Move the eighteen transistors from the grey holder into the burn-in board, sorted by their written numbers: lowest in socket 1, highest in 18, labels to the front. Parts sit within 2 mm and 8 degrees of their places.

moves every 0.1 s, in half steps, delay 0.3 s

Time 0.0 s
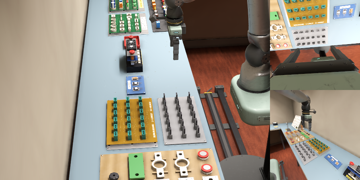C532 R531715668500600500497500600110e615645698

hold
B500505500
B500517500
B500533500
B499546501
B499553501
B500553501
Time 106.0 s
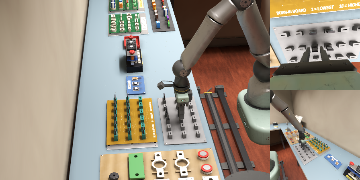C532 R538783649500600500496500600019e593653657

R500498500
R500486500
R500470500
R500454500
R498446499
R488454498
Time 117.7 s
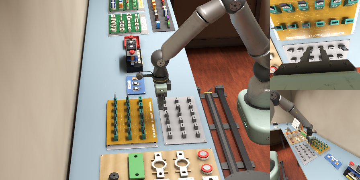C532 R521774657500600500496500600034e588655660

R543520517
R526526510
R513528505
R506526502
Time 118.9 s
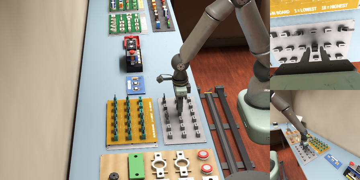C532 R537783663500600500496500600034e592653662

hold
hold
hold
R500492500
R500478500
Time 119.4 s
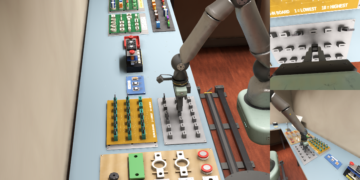C532 R537783663500600500496500600019e592653662

R500462500
R500448500
R492448499
R479458498
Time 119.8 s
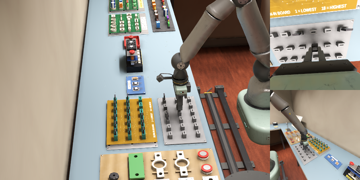C532 R537780663500600500496500600019e596651663

R460474497
R441486498
R426494497e449522482
R416498495
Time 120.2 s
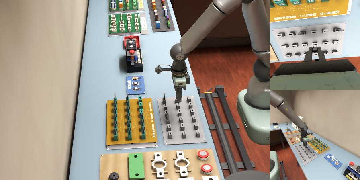C532 R534770662500600500496500600019e599650664

R412500496
R411502498
R415502497
R422506496
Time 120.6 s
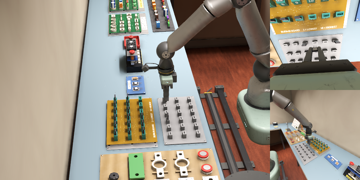C532 R517768661501600500496500600019e587655660

R439510496
R458516499
R477516500
R487514499
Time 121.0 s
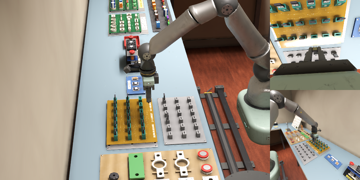C532 R499769661501600500496500600019e575663659

R496510499
R498506499
R500504500
hold
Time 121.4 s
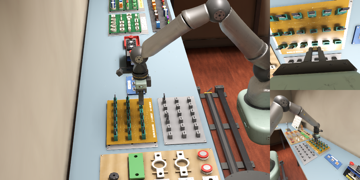C532 R495773661500600500496500600019e571666659

hold
hold
R502508501
R502518501
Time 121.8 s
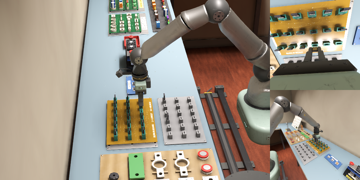C532 R494773661500600500496500600019e571666659

R503524499
R501524498
R500520500
R499516502
R500510500
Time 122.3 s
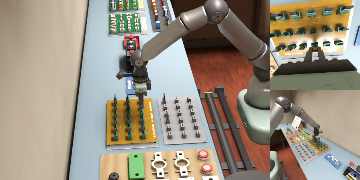C532 R495777661500600500496500600019e569668658

R500506500
hold
hold
R500500500
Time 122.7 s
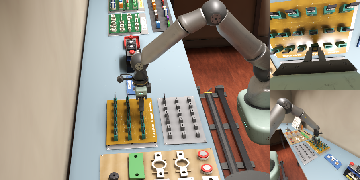C532 R495780661500600500496500600019e568669658

hold
hold
hold
R500500500500500500515
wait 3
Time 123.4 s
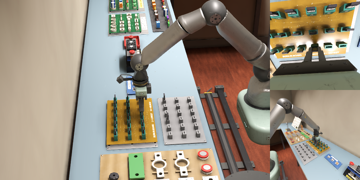C532 R495781661500600500496500600021e568669658

R500492500
R500474500
R503466499
R508472497
R523484490
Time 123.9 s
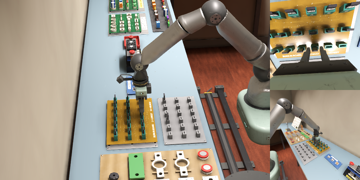C532 R495779661500600500496500600034e569668659

R543490482
R564496473
R577500468
R579504466
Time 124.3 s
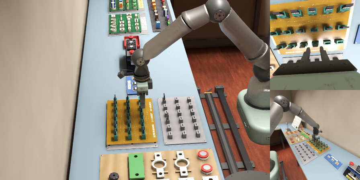C532 R499774659500600500496500600034e574663658

R572508470
R559514476
R541520484
R523526490
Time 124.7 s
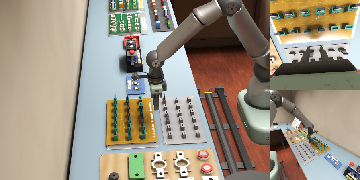C532 R515774652500600500496500600034e585657657

R510528495
R505526498
R500520500
R500512500
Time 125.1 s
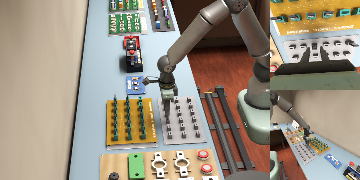C532 R523779649500600500496500600034e586656655

R500506500
R500504500
hold
hold
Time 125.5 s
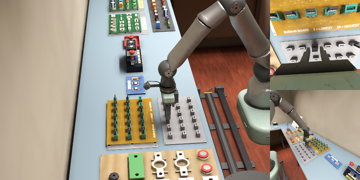C532 R523783649500600500496500600034e584658655

hold
R500500500500500500466
hold
hold
hold
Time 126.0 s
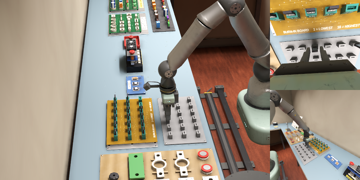C532 R523783649500600500496500600034e584658655

R500492500
R500478500
R500462500
R500448500
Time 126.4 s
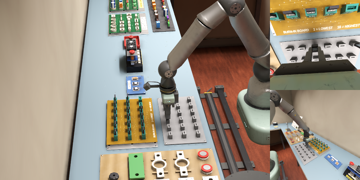C532 R523783649500600500496500600019e584658655

R493448506
R483458515
R465472529
R447484544
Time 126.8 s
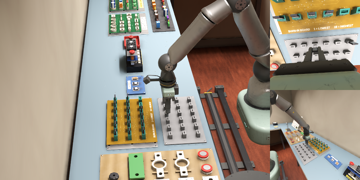C532 R523773649500600500496500600019e590654657

R433494558
R425498565
R426502564
R433508558
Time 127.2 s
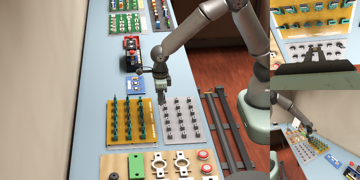C532 R512768658500600500496500600019e585656660

R446512546
R462516531
R478516517
R488514508
